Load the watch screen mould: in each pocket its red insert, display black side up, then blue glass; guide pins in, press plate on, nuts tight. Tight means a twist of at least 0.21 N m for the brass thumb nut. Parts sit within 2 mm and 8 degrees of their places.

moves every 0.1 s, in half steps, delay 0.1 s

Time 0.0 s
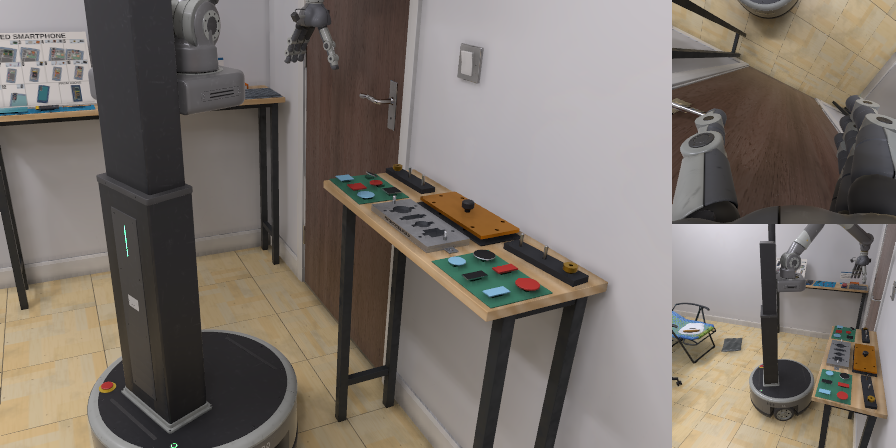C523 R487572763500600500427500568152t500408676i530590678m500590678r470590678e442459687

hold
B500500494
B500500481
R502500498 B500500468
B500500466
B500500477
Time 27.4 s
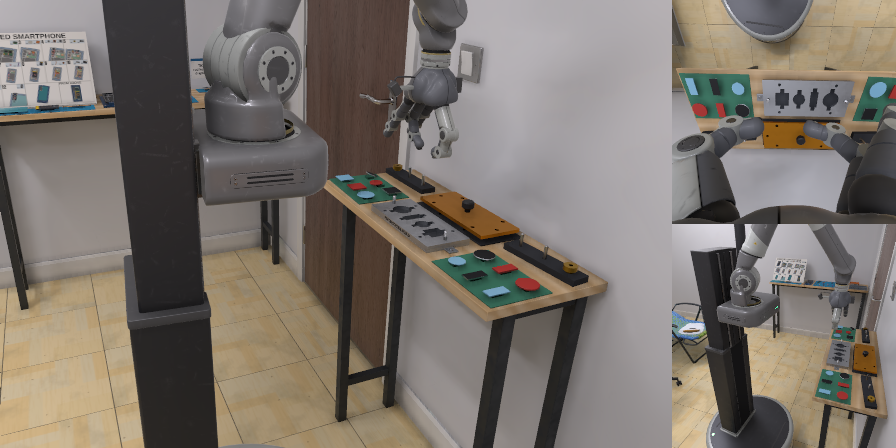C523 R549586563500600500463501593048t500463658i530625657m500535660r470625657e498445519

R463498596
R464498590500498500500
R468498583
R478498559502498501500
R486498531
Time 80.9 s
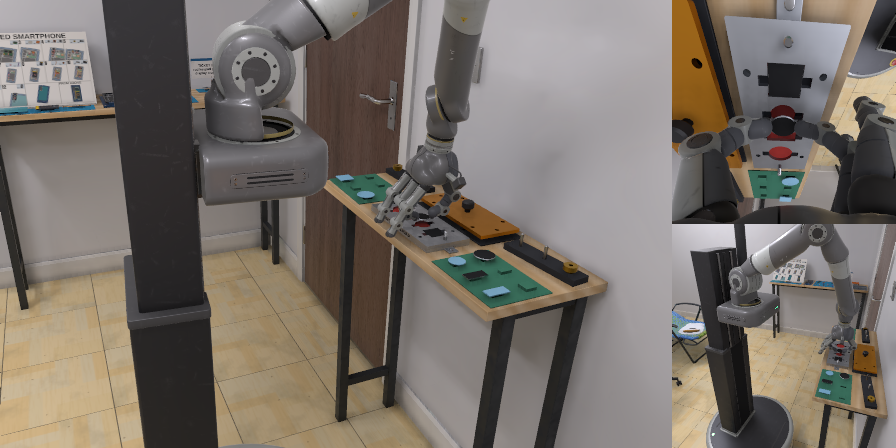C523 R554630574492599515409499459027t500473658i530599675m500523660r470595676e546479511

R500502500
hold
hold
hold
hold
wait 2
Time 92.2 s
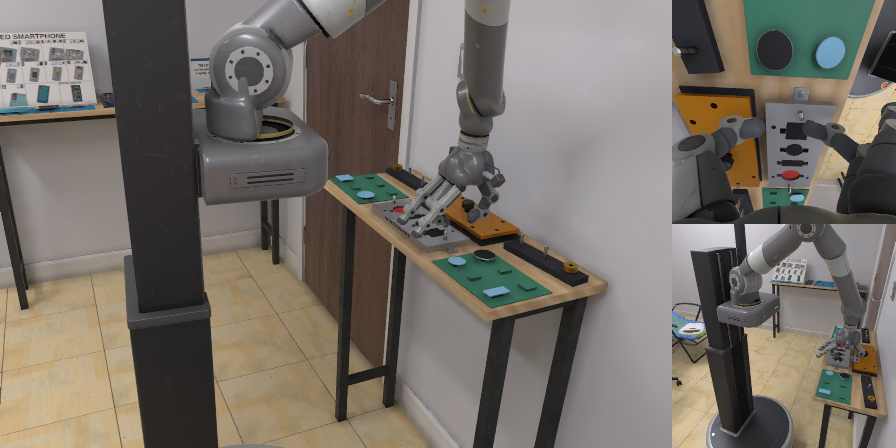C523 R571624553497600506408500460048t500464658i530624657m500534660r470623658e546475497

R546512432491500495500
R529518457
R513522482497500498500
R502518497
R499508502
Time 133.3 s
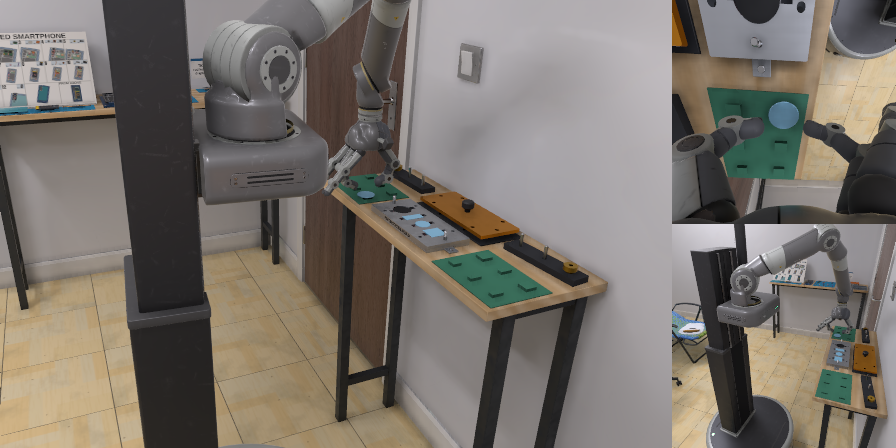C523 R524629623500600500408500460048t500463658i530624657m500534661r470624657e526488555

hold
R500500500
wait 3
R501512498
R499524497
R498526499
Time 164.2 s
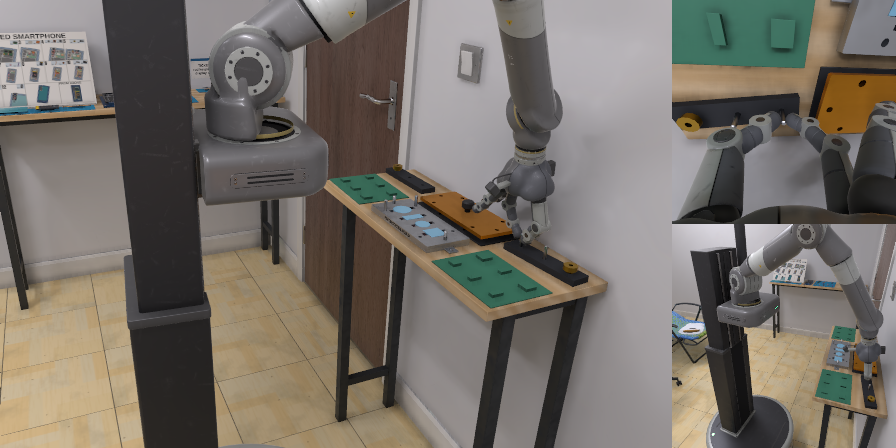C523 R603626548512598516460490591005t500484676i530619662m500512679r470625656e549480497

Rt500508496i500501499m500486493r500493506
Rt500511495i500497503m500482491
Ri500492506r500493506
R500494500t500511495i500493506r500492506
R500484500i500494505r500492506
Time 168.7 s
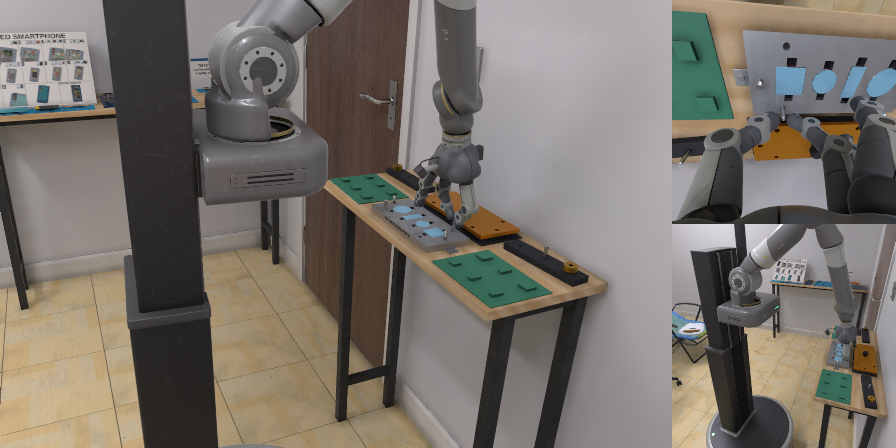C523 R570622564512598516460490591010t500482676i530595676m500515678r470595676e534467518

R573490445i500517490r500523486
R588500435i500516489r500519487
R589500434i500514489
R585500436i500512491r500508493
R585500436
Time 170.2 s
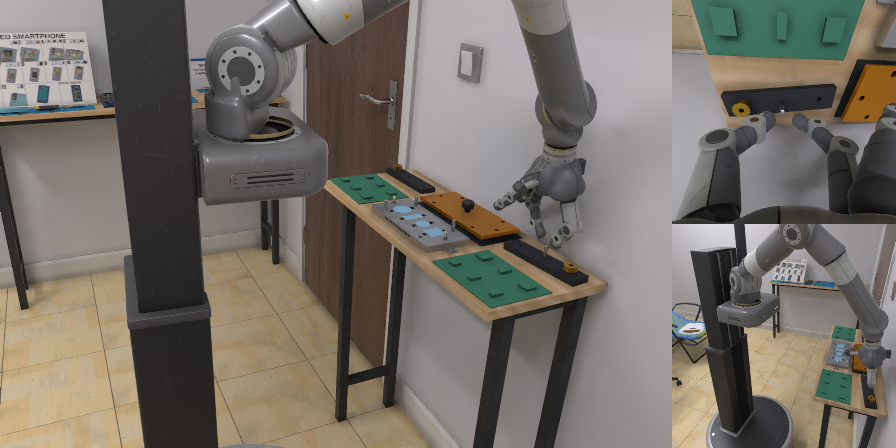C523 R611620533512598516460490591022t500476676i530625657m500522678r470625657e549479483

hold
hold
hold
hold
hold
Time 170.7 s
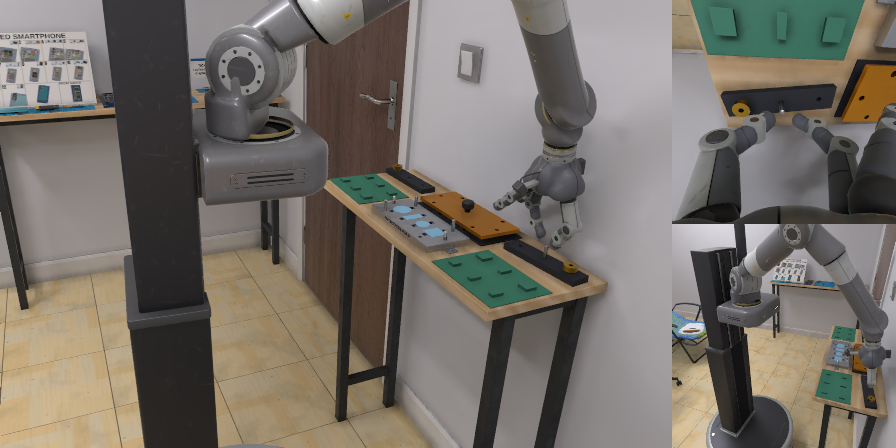C523 R611620533512598516460490591022t500476676i530625657m500522678r470625657e549479483

hold
R500514500m500498499
R498528499t500504499i500499501m500492498r500498502
R498528499t500502500i500499500m500498500r500501500
R500520500t500505498i500499501m500492497r500498502
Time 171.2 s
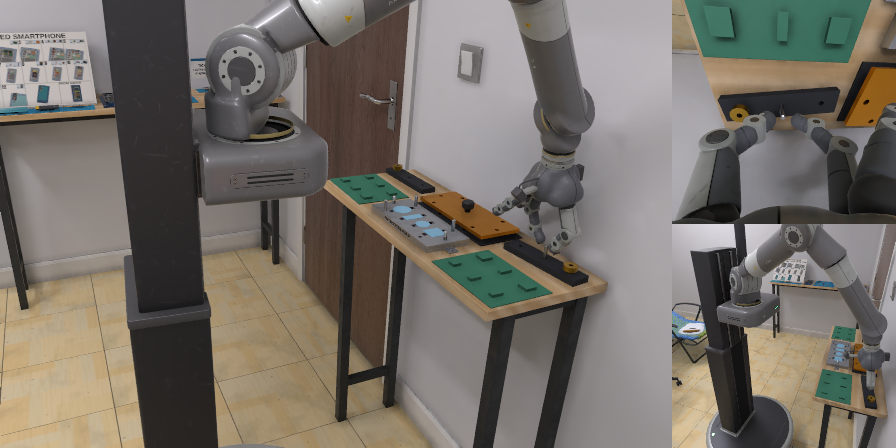C523 R611624533512598516460490591017t500477675i530625657m500518677r470624657e550481484

R500512500t500500501i500501499m500503501r500500499
Ri500504496
Ri500503497r500503497
hold
Ri500503497
hold
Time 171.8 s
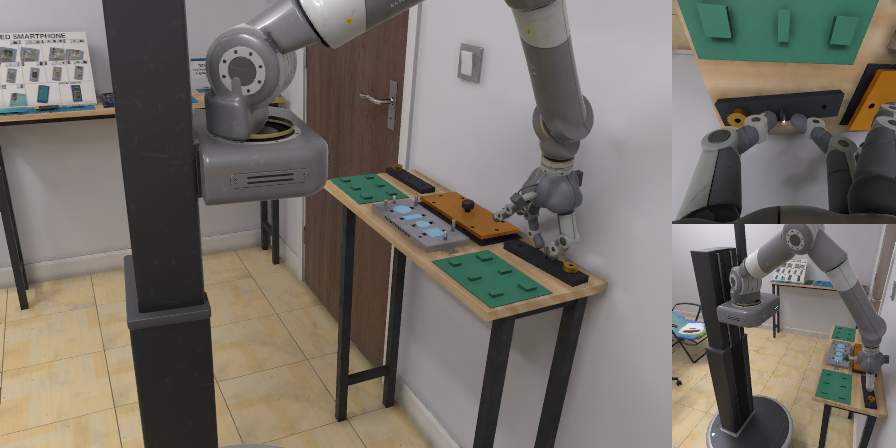C523 R611626533512598516460490591018t500478676i530622659m500520678r470621660e551483484

Rt500505500i500503498m500496500r500503497
Rt500506500m500495500r500503497
Rm500495500
Rt500506500m500495500
Rt500506500m500495500
Rt500506500m500495500
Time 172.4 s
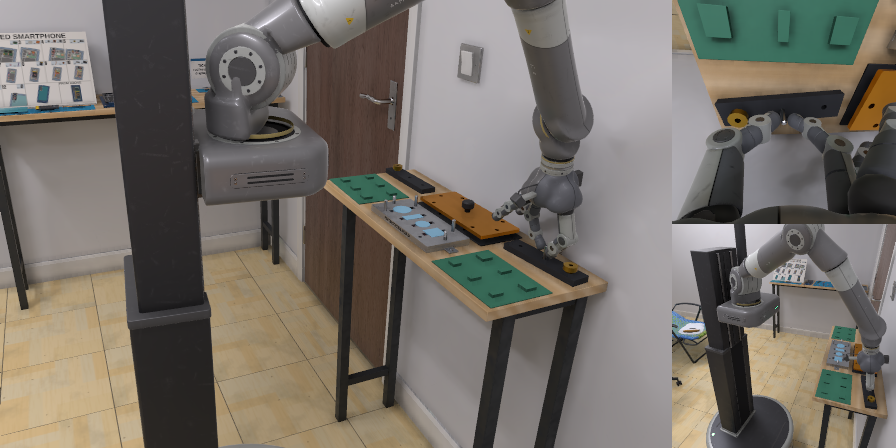C523 R611626533512598516460490591008t500484676i530624657m500515678r470621661e551483484

Rt500502498m500496498
Rt500506497i500495504m500489495r500501499
Rt500510495i500493506m500483492r500497502
Rt500511495i500493506m500483492r500494505
R500498500t500512495i500492506m500483492r500493505
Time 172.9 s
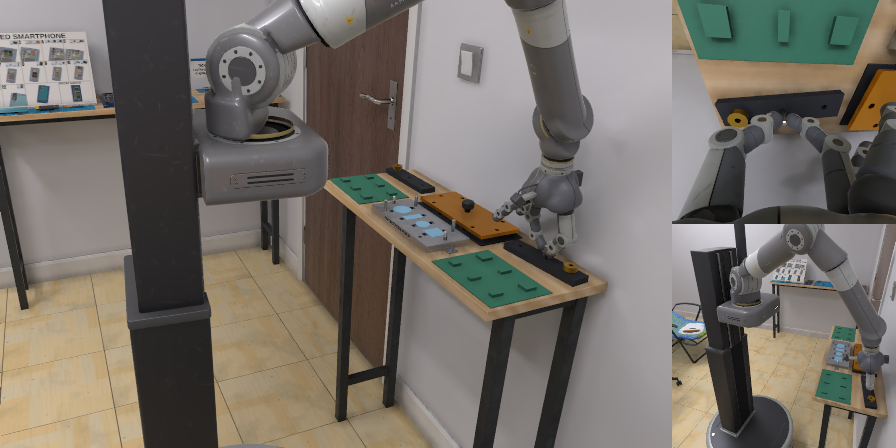C523 R611626533512598516460490591003t500486676i530621660m500512678r470618663e551483484

R500488500i500492506r500495503
R499478502i500492506r500496503
R494466503i500492505r500493504
R485460505i500492505r500493504
R457464514i500492505r500496502
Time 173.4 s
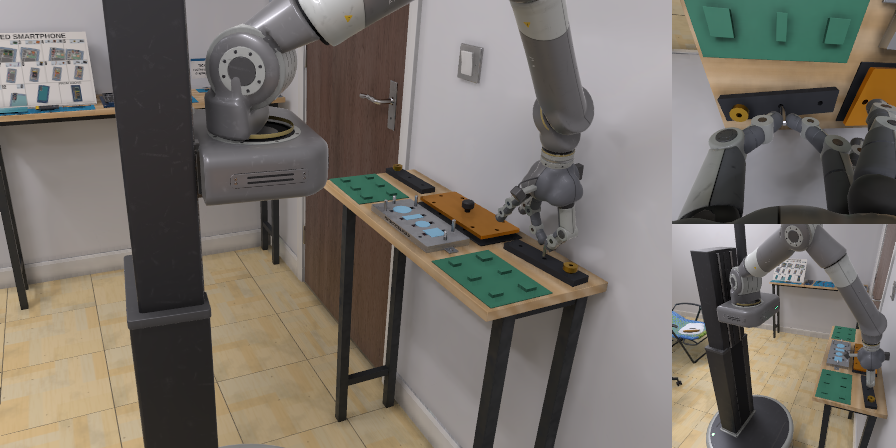C523 R610621534512598516460490591002t500486676i530610668m500512678r470609669e549480484

R426476524i500492505r500495502
R410488531i500492504r500495503
R405496533
R405500533r500494503
R405500533i500497501r500498501
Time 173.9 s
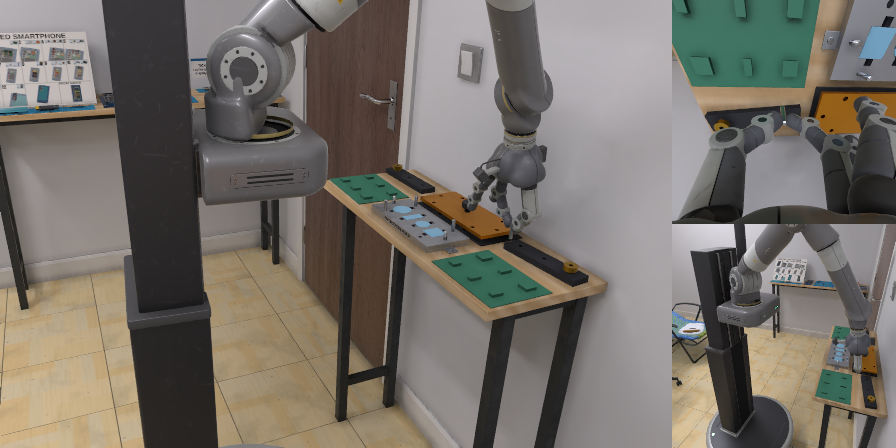C523 R591615540512598516460490591002t500487676i530598675m500512678r470600674e540467490

R404500535
R404500535r500499500
R405500533
R408502532
R415512532r500498501
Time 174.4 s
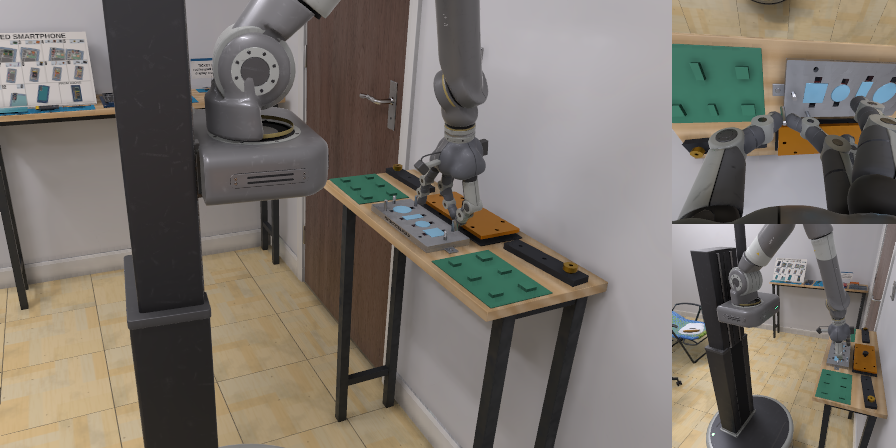C523 R565615550512598516460490591002t500487676i530595676m500512678r470596676e529458507

R430520529
R458524520
R488522509
R499516502
R502508501
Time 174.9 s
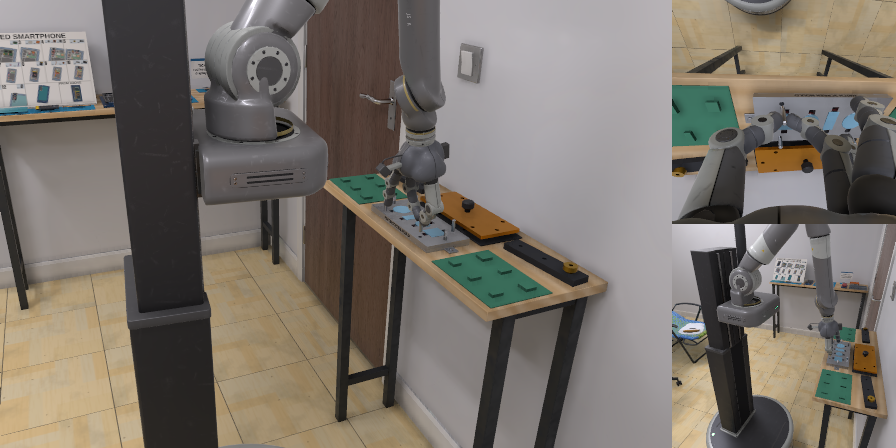C523 R549620556512598516460490591002t500487676i530595676m500512678r470595677e522458523

hold
R500502500
hold
hold
hold
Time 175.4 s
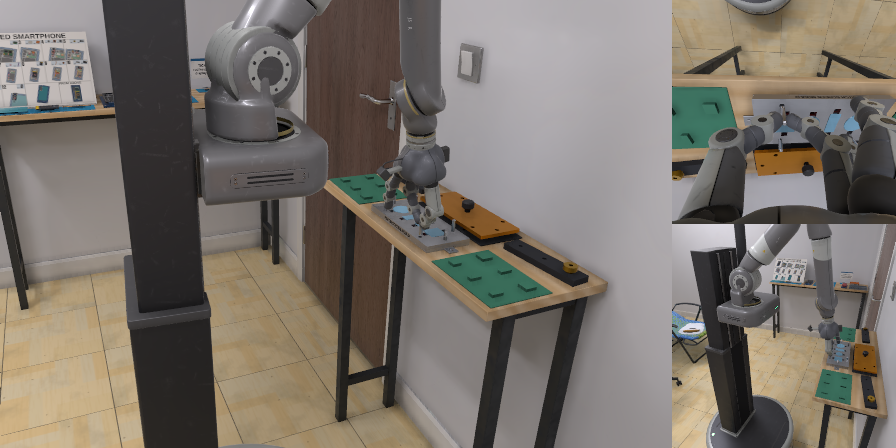C523 R550622556512598516460490591002t500487676i530595676m500512678r470594677e522459524

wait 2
R500502500
R498504499
R498504499
R500504500
R500506500
R500508500
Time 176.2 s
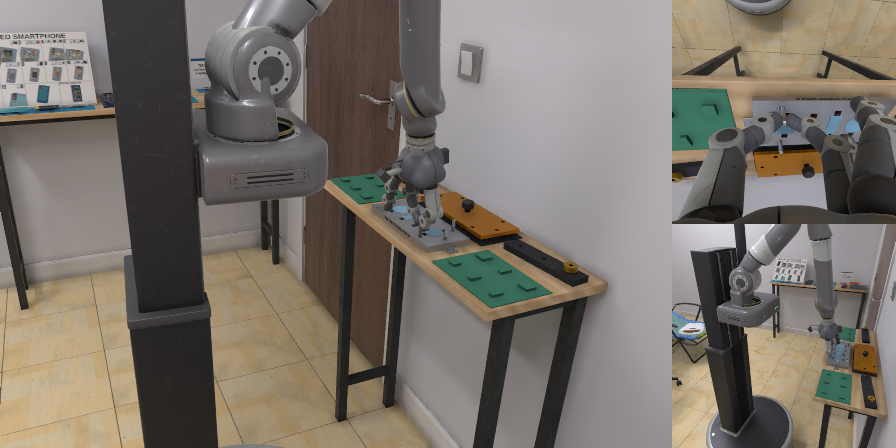C523 R549623556512598516460490591002t500487676i530595676m500512678r470594677e523460525

R500508500
R501508498
R501510498
R500508500
R499504502
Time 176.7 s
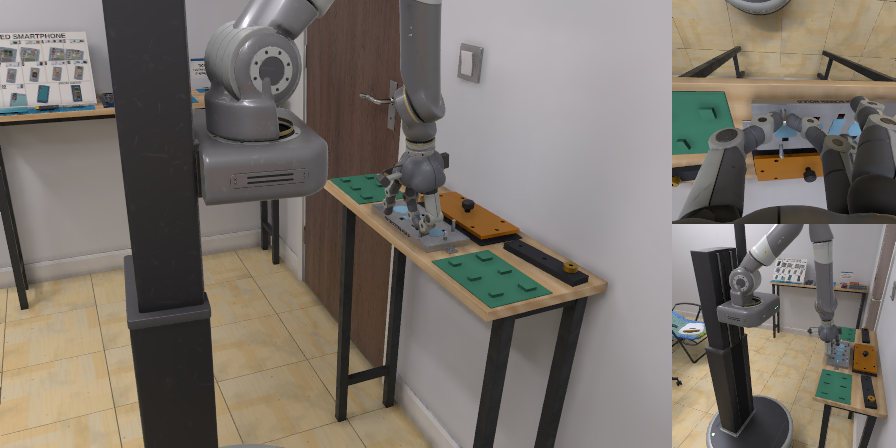C523 R550625556512598516460490591002t500487676i530595676m500512678r470594677e524462527

hold
hold
Rt500508497m500487495
R500498500t500503499m500496499
R500496500t500499500m500501500
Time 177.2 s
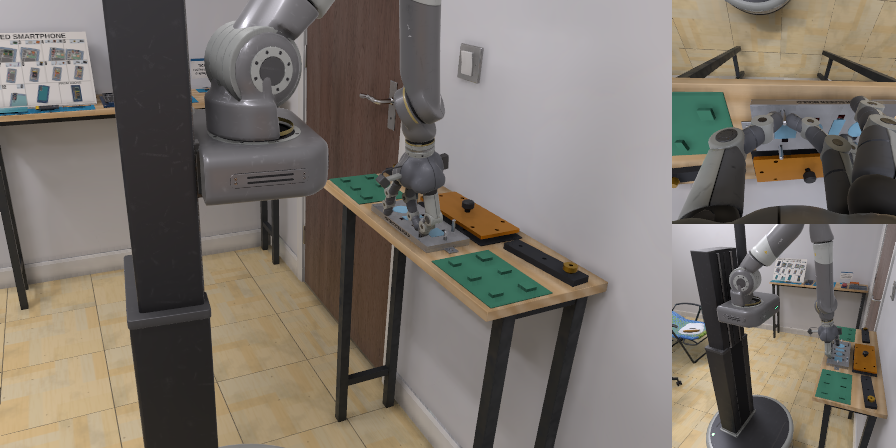C523 R550626556512598516460490591003t500486676i530595676m500512678r470594677e524462528

R500492500t500498500m500502500
R503478502t500497500m500503500
R510466510t500496500m500504500
R534472533496500502500t500487500i500514493m500512500r500515492
R558484559493500505500t500482500i500520489m500517500r500517491
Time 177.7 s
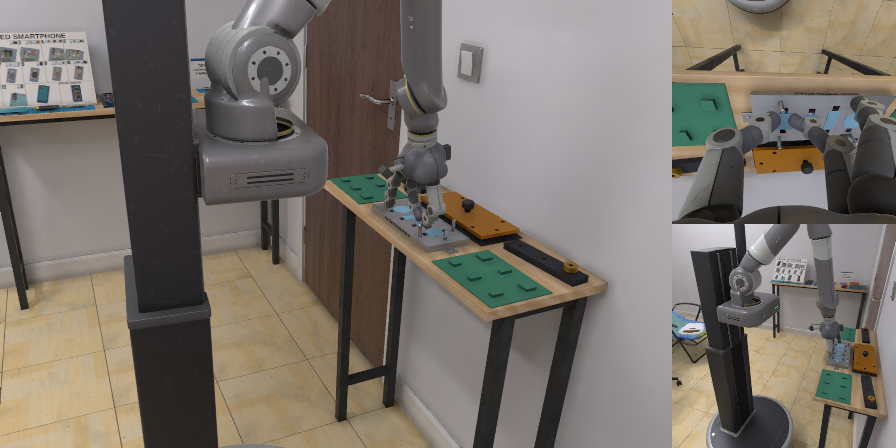C523 R551620558512598516460490591011t500483676i530595676m500517678r470595677e522459524

R572494572491500508500i500522486m500514500r500517490e542536499
R573496574489500507500i500515489r500515489e541544512
R570496575490500506500i500511491r500512490e541548521
R571496573492500507500i500507494r500511491e537552528
R568498570493500505500i500505496e531554534
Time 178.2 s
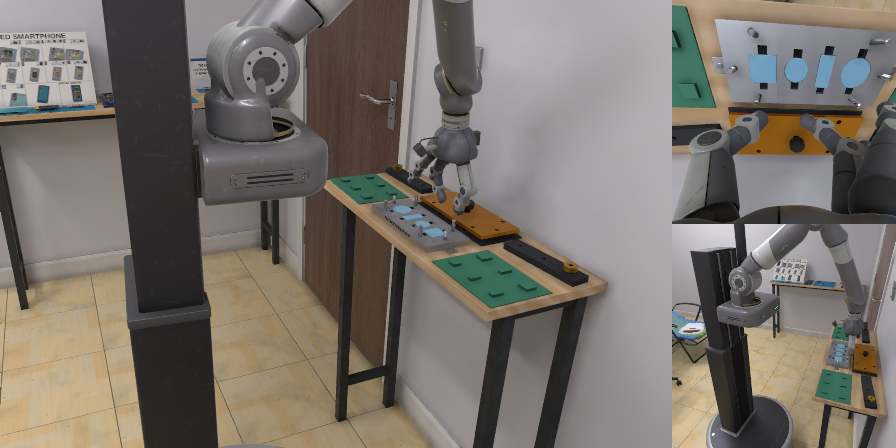C523 R571618578505600506460496592043t500466676i530621660m500532678r470619661e533468524

R561498563493500505500r500504497
R541498545
R525498524497500501500
R512498511
R506498506
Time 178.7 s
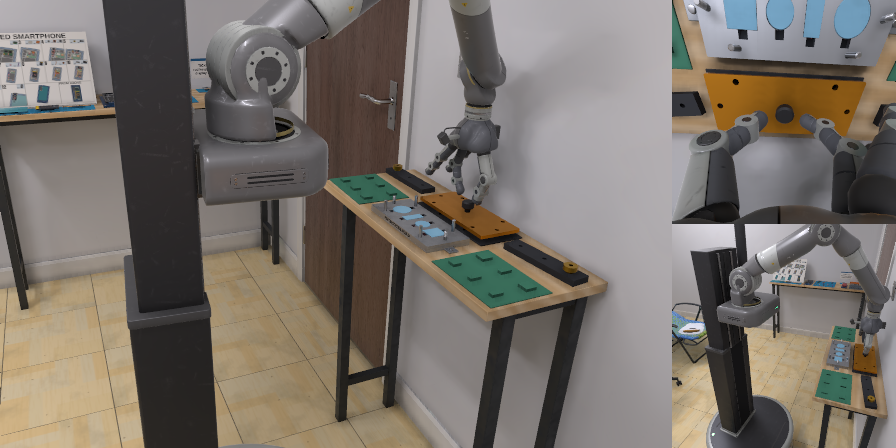C523 R583618590501600501460500592043t500466676i530625657m500532678r470625657e539481531

R503500502
hold
hold
hold
hold
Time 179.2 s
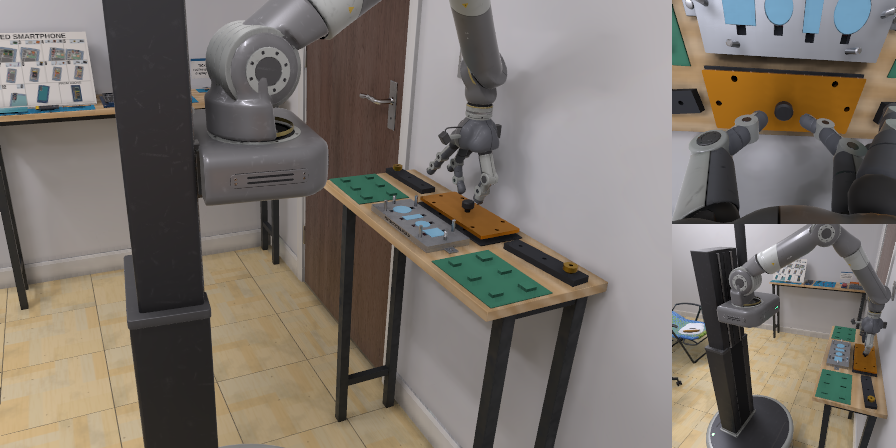C523 R583618591501600501460500592043t500466676i530625657m500532678r470624657e539481532

hold
hold
hold
hold
R498516499t500503499m500496499
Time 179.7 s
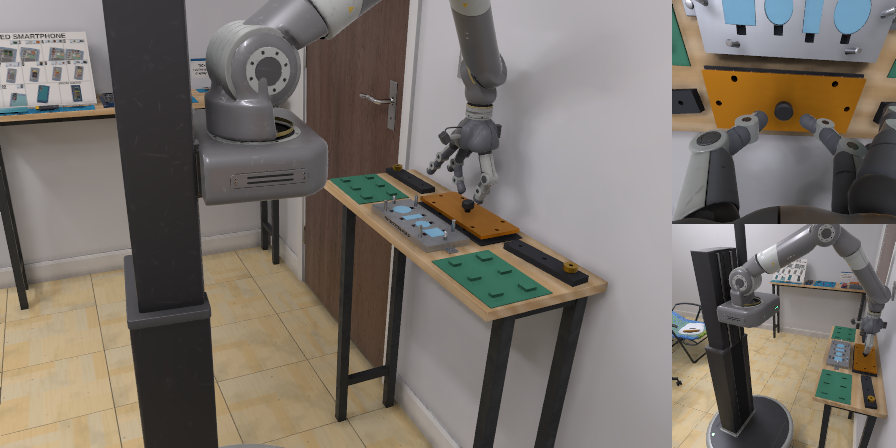C523 R583618591501600501460500592043t500466676i530625657m500532678r470624657e539481532

R497530501t500511497i500495504m500483495r500495504
R499532502t500504499i500499501m500494499r500499500
R500524500t500513497i500495504m500482495r500495504
Rt500498502i500503498m500507503r500503497
Rt500497502m500508503r500503498
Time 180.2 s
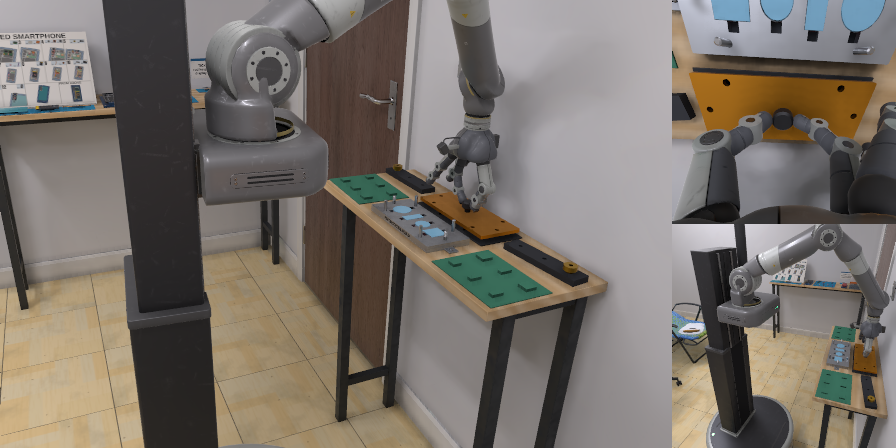C523 R583624591501600501460500592026t500473674i530622660m500522676r470621660e541485534

R500502500t500495502m500510503
R500502500t500497501m500504501
Rt500505500m500495500
hold
Rm500493499
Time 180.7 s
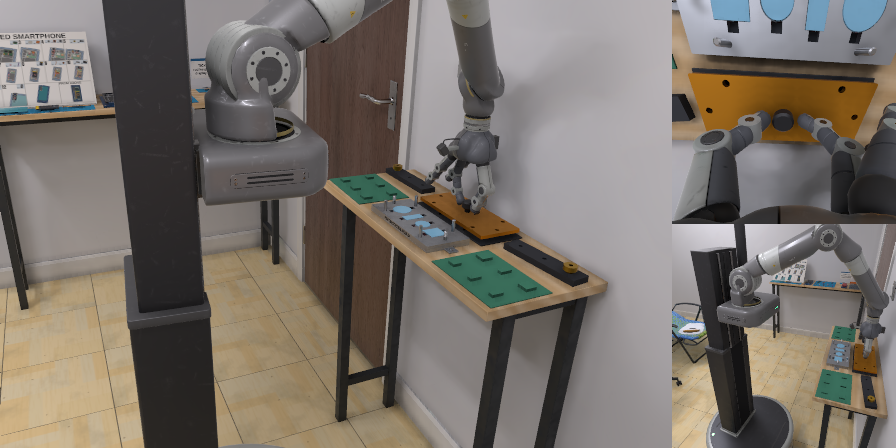C523 R583624591501600501460500592034t500471676i530625657m500528679r470625657e541485534

Rt500501500m500494500
Rm500494500
Rt500506498i500499501m500493497r500499501
Rt500515495i500496504m500480492r500495505
Rt500524491i500493506m500469485r500493506
R500498500t500525489i500492507m500466483r500493506
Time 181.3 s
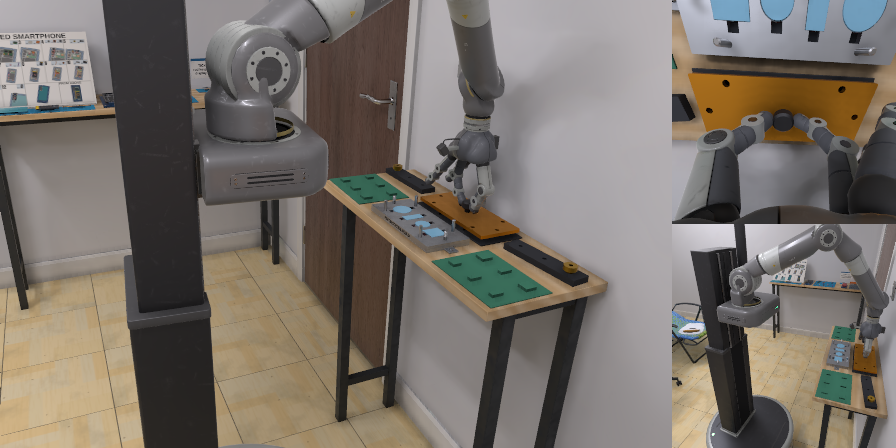C523 R583625591501600501460500592025t500474676i530623658m500522678r470623659e541485534

R500492500t500525490i500492506m500465483r500490507
R500484500i500492506r500493505
R500472500i500492506r500495504
R498464499i500492505
R490456497i500492505r500501499
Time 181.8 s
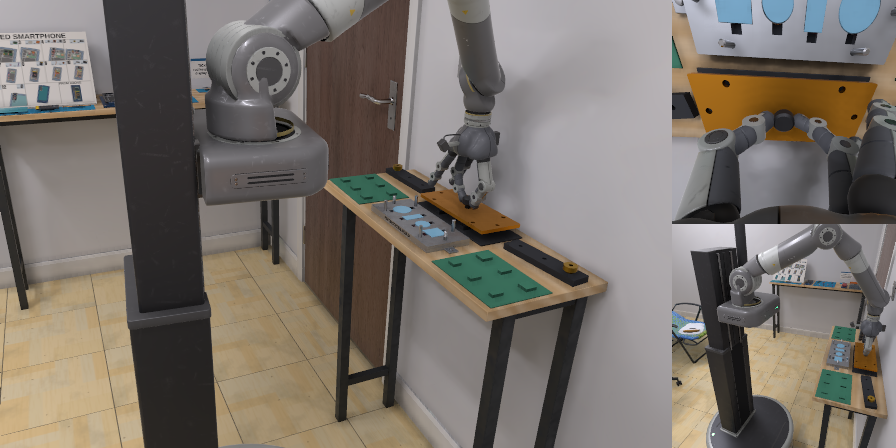C523 R583621591501600501460500592023t500475676i530612668m500522678r470608671e540483533

R477454491i500496502
R456470484i500495503r500499501
R439488478i500495503r500496502
R433496475
R433496475
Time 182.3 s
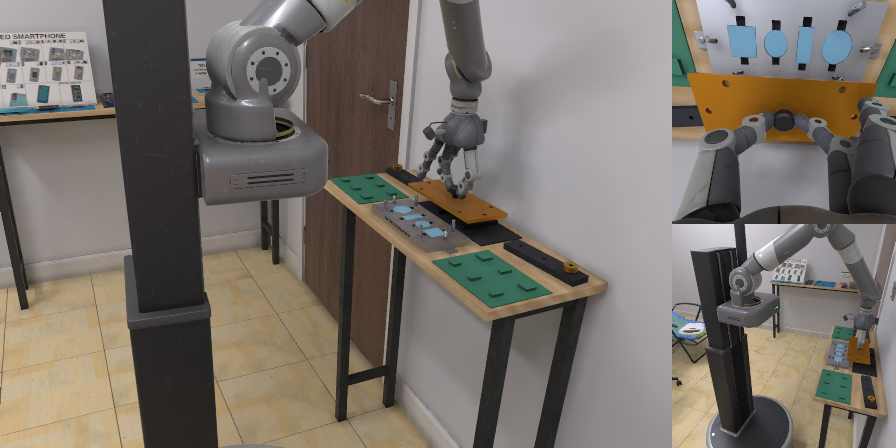C523 R572614587502600501460500592023t500475676i530602673m500522678r470606672e535474530

R433496475i500498501r500496502
R435496476
R443496479r500495502
R453496482
R469498489i500499500r500497501
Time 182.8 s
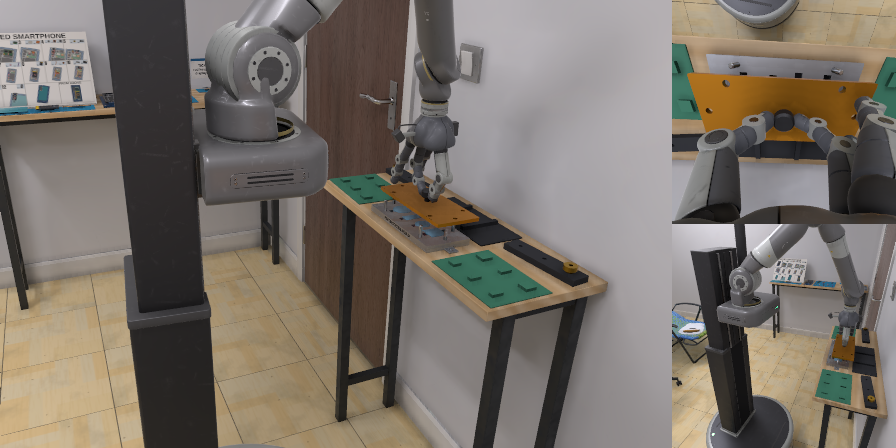C523 R555614581502600501460500592023t500475675i530600675m500522678r470599674e527465529

R482500494r500496502
R494500499
R498500499i500497501
hold
hold
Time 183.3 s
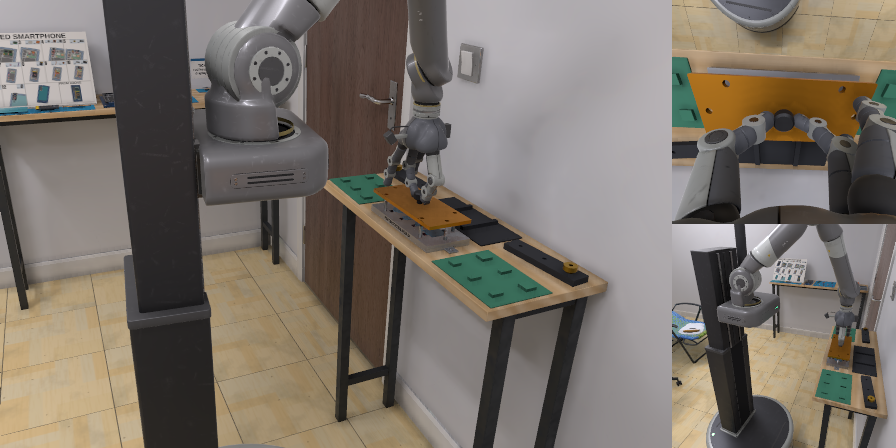C523 R552615579502600501460500592023t500475676i530597675m500522678r470595676e525464530

Ri500498501
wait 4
R499500497
R498502496503498499500
R499502497
R501500498502500501500
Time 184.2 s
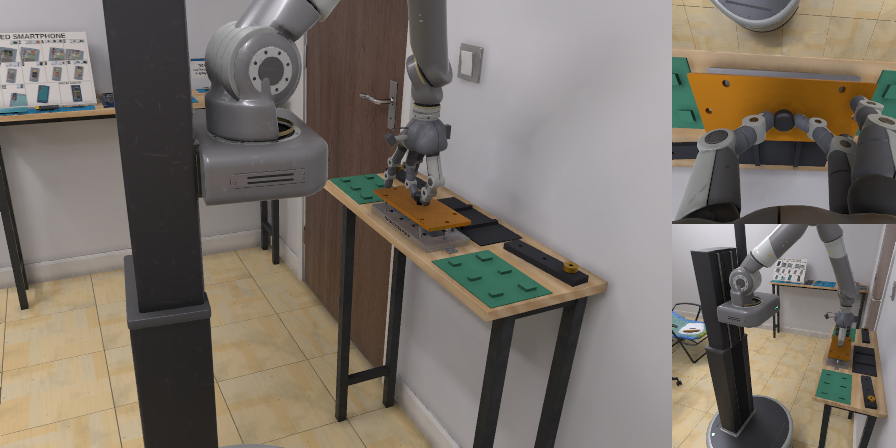C523 R552616579502600502459499591023t500475676i530595676m500522678r470595677e526464529

R500502500
R498504499
R498504499
R498504499
R500506500
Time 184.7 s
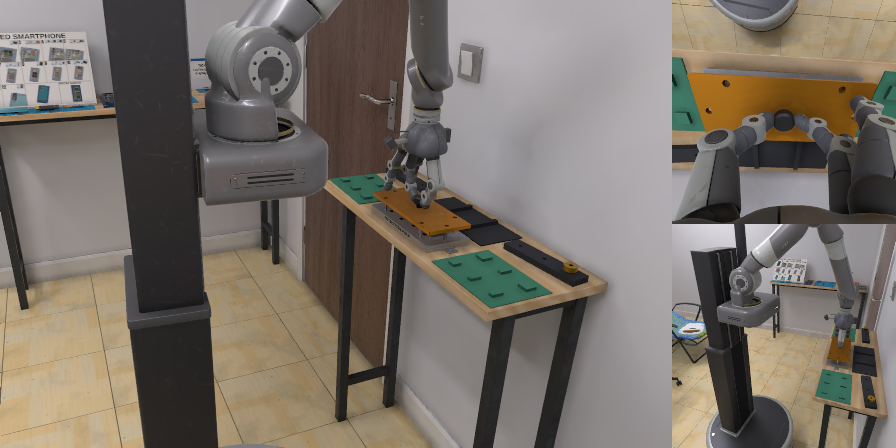C523 R552618579501600502459498591023t500475676i530595676m500522678r470595677e527466530

R500506500
R500508500
R501508498
R501510498
R498508499
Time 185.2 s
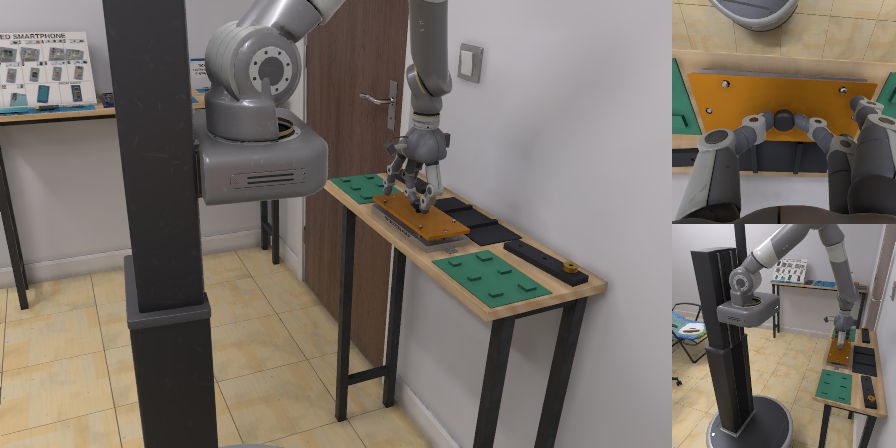C523 R552621579501600502459498591023t500475676i530595676m500522678r470595677e528468531

R498506499
R500504500
R500504500
R500502500
hold
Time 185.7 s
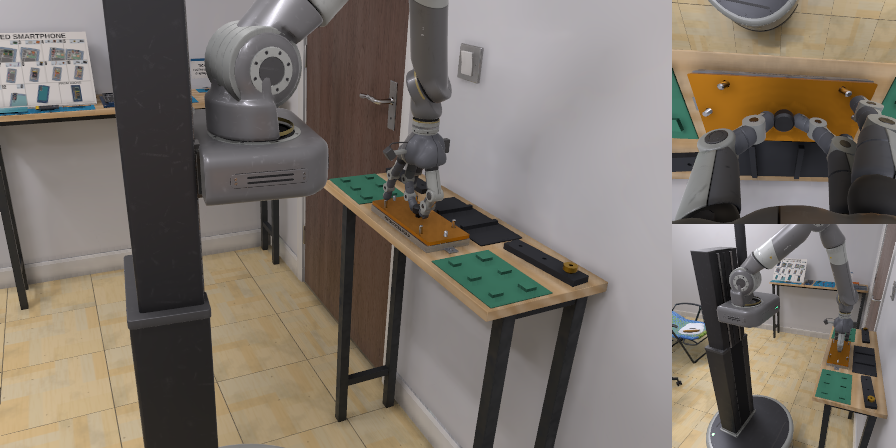C523 R552624579501600502460498591023t500475675i530595676m500522678r470595677e529469533

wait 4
R500500500t500512496m500481493
Rt500499500m500499500
R500498500t500498500m500501500
R500494500t500497500m500502500
R501476498499500497500t500497500m500503500
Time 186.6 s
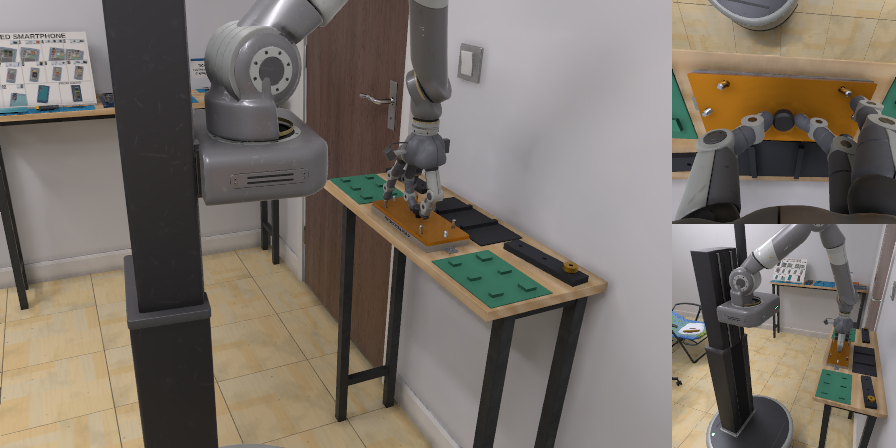C523 R552624579501600502459498591028t500473676i530595676m500524678r470595677e529469533

R506460494500500496500t500494500i500509496m500507500r500509496
R524460475500500496500t500495500i500517491r500517491
R543468458500502496500i500519489r500518489
R544482460500502496500i500515490m500501500r500514490
R528492475i500512491r500512491
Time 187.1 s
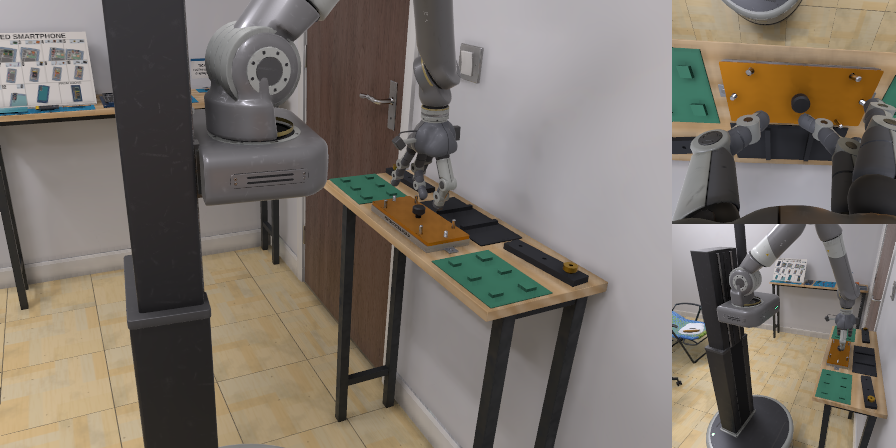C523 R558615573505600503460500592040t500468676i530611668m500531678r470610668e526463527

R513498489i500511491r500512491
Rr500509493
hold
Ri500502498
Rr500502498
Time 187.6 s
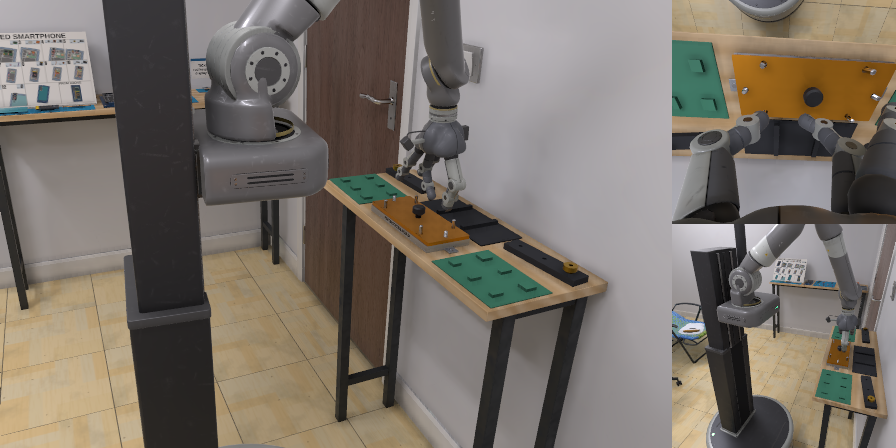C523 R561614571506600503460500592040t500467676i530624658m500530678r470623659e527463524

hold
Rt500497501i500499501m500503501
Rt500483505i500491507m500517504
Rt500461506i500479515m500533504
Rt500446500i500471518m500550500
Rt500452495i500474515m500545496
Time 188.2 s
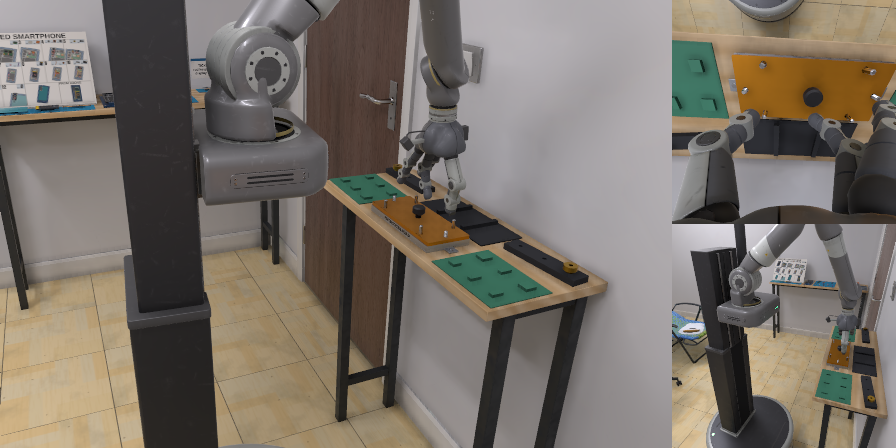C523 R561614571506600503460500592084t500446682i530612667m500552683r470623659e527463524

Rt500471494i500484508
Rt500487495
hold
hold
R515500486501498498500t500507499i500491500m500492499r500502498
